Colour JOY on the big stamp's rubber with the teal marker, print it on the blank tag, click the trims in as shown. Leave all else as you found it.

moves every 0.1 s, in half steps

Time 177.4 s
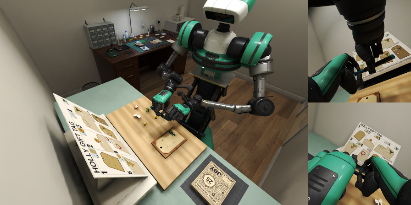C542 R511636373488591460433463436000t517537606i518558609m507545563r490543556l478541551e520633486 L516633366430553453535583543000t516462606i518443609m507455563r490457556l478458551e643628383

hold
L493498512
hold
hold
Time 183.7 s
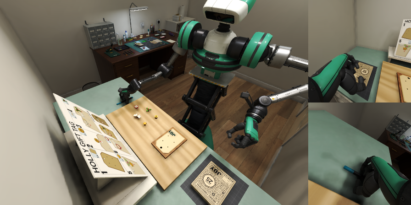C542 R446676445484598487435500576018t517524606i517570608m507543573r490541564l479539558e523638498 L582632333435576490509520598014t517474606i517432608m507457574r490460566l479461560e695575381

R502474501
R505450497500494500500r500500501l500500501
R513428490500486500500r500500501
R526414480503478500500
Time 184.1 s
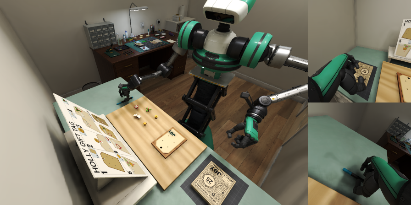C542 R447668444484598486433500574018t517524606i517570608m507543574r490541566l479539559e522637499 L582632333435576490509520598014t517474606i517432608m507457574r490460566l479461560e695575381

R538408472504468501500
R550428460506456502500e489494514
R559462455509446502500
R566490450509442502500
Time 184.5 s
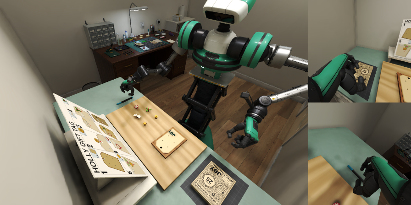C542 R457651436488598486413496549018t517524606i517570608m507543574r490540566l479539560e520636501 L582632333435576490509520598014t517474606i517432608m507457574r490460566l479461560e695575381

R565502447509442502500
R565508447509442502500
R565508447507440501500
R567506449507440501500e498498519
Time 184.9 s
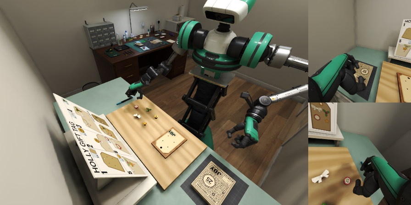C542 R470652426491599488401493513018t517524606i517570608m507543574r490540566l479539560e522638505 L582632333435576490509520598014t517474606i517432608m507457574r490460566l479461560e695575381

R567504449506442502500e493496515
R565506447506442502500
R565508447507440501500
R565506447507440501500
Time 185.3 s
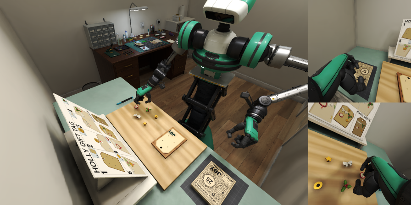C542 R486654414495600491407493464018t517524606i517570608m507543574r490540566l479539560e521637507 L582632333435576490509520598014t517474606i517432608m507457574r490460566l479461560e695575381

R565504447506442502500
R561504449506444502500
R558506454506448502500
R544510464504460501500
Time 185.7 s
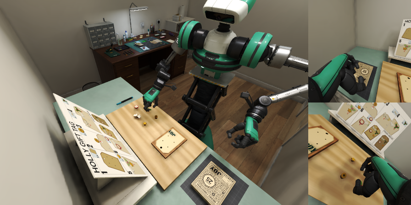C542 R499655403497600495430494429018t517524606i517570608m507543574r490540566l479539560e519636504 L582632333435576490509520598014t517474606i517432608m507457574r490460566l479461560e695575381

R526514477503476500500
R510512490501490498500
R504506498
hold
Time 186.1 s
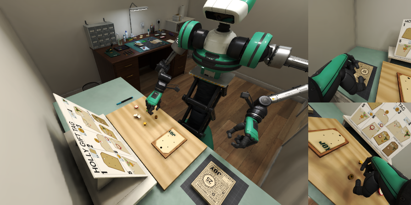C542 R503657400497600496438495421018t517524606i517570608m507543574r490540566l479539560e519635502 L582632333435576490509520598014t517474606i517432608m507457574r490460566l479461560e695575381

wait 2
R500500500
R501504498
R503508497
R504510498499500502500
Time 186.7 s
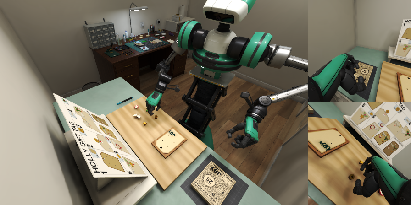C542 R504658400497600496438495422018t517524606i517570608m507543574r490540566l479539560e519636502 L582632333435576490509520598014t517474606i517432608m507457574r490460566l479461560e695575381

R504510498
R504510498
R505508497
R505510497
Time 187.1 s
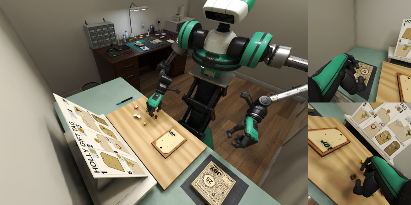C542 R505660399497600495438494422018t517524606i517570608m507543574r490540566l479539560e520636503 L582632333435576490509520598014t517474606i517432608m507457574r490460566l479461560e695575381

R504510498
R504510498
R501510498
R501510498
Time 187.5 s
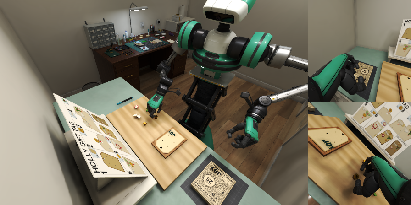C542 R505662399497600495438494422018t517524606i517570608m507543574r490540566l479539560e521637503 L582632333435576490509520598014t517474606i517432608m507457574r490460566l479461560e695575381

R500510500
R500512500
R500512500
R500512500
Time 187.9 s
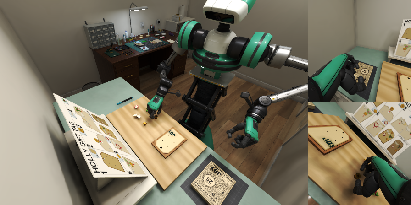C542 R505665399497600495438494422018t517524606i517570608m507543574r490540566l479539560e521637503 L582632333435576490509520598014t517474606i517432608m507457574r490460566l479461560e695575381

R500510500
R500510500
R500510500
R500510500
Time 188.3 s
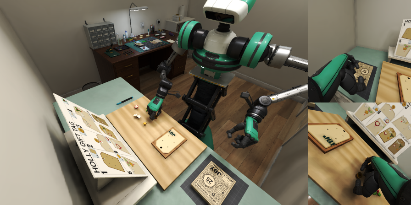C542 R505668399497600495438494422018t517524606i517570608m507543574r490540566l479539560e522638504 L582632333435576490509520598014t517474606i517432608m507457574r490460566l479461560e695575381

R500512500
R500512500
R500510500
R500500500
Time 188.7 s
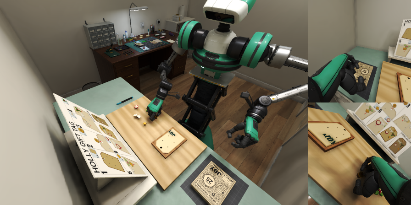C542 R505669399497600495438494422017t517524606i517570608m507543574r490540566l479539560e522638504 L582632333435576490509520598014t517474606i517432608m507457574r490460566l479461560e695575381

R500498500
hold
hold
hold
hold
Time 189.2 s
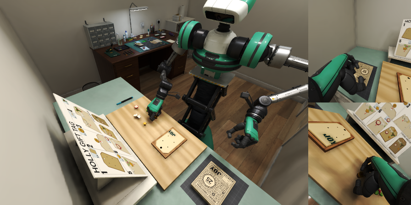C542 R505669398497600495438494422018t517524606i517570608m507543574r490540566l479539560e522638504 L582632333435576490509520598014t517474606i517432608m507457574r490460566l479461560e695575381

R500496500
R500492500
R500490500
hold
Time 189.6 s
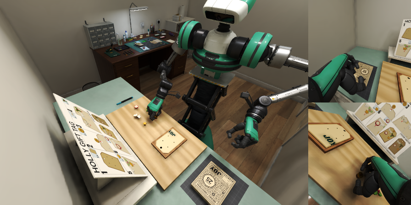C542 R505668398497600495438494422018t517524606i517570608m507543574r490540566l479539560e522638504 L582632333435576490509520598014t517474606i517432608m507457574r490460566l479461560e695575381

R499496502
hold
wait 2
R502500501t501505500i501495500
R503500503502500501500
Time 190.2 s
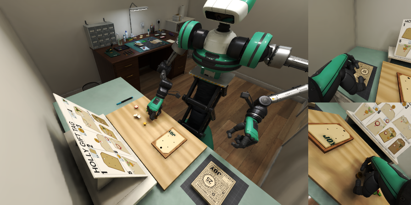C542 R505668399497600495438494422016t517525606i517569608m507543574r490540566l479539560e522638504 L582632333435576490509520598014t517474606i517432608m507457574r490460566l479461560e695575381

Ri501495500
Ri500495500
Rt500501500i500495500
Rt500502500i500495500
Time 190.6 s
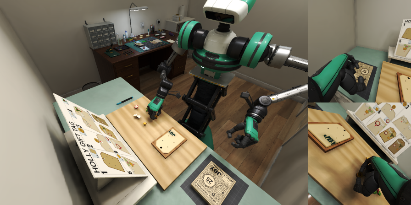C542 R506668399496600496438495422008t518529606i518562608m507543574r490540566l479539560e522638504 L582632333435576490509520598014t517474606i517432608m507457574r490460566l479461560e695575381

Rt500503500i500501500
Rt500504500i500501500
Rt500500499i500497499
Rt500501499i501493498m500500497r500500497l500500498
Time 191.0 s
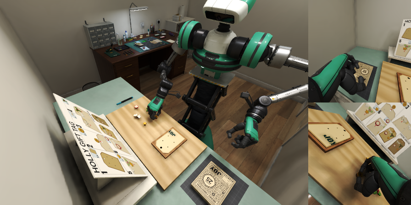C542 R506668399496600496438495422006t517532606i518562608m507543574r490540566l479539560e522638504 L582632333435576490509520598014t517474606i517432608m507457574r490460566l479461560e695575381

hold
Rt501503499m500500497r500500497l501500497
Rm500500497r500500497
Rm500500497r500500497l501501498
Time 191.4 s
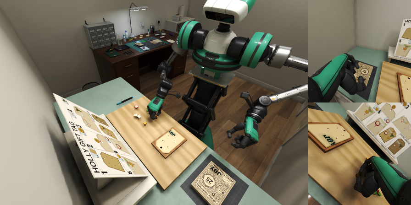C542 R505668399496600496438495422005t518532606i518560608m507543570r490540562l479539557e522638504 L582632333435576490509520598014t517474606i517432608m507457574r490460566l479461560e695575381

Rm500500497r500500497l500500498
Rt499502499m500500497r500500497l500500498
hold
Rm500501498r500501498l500501498
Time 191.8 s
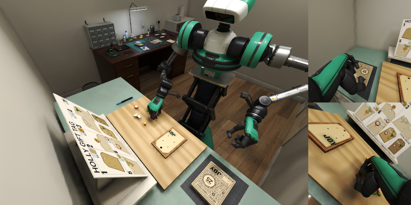C542 R506668399496600496438495422005t518532606i518560608m507543566r490540559l479540554e522638504 L582632333435576490509520598014t517474606i517432608m507457574r490460566l479461560e695575381

R500498500
R500490500
R502480501m500500499r499501499l500501499
R502466501
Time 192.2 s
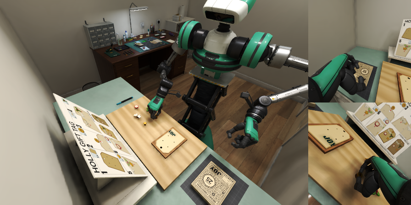C542 R506666399496600496438495422005t518532607i518560608m507544565r490541558l478541552e522637503 L582632333435576490509520598014t517474606i517432608m507457574r490460566l479461560e695575381

R500456497
R503450477
R506454451
R509472422
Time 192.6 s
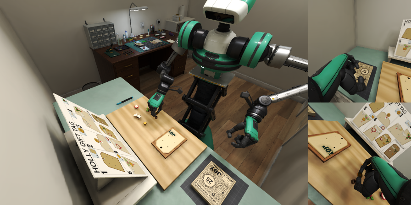C542 R506656394496600496438494421005t518532607i518560608m507544564r490542557l478541552e521636496 L582632333435576490509520598014t517474606i517432608m507457574r490460566l479461560e695575381

R510490401
R515498389e504466403
R513500388e485446406
R510500388e491438408
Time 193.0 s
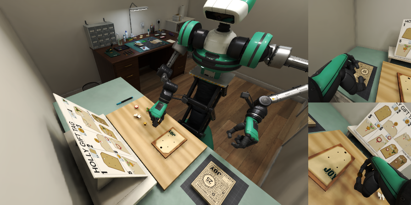C542 R508655374496600497438495421005t518532607i518560608m507544564r490542557l478541552e521628475 L582632333435576490509520598014t517474606i517432608m507457574r490460566l479461560e695575381

R510500392498500499500e515444407
R512498399e532448413
R512502412e530446424
R509506438e521456448
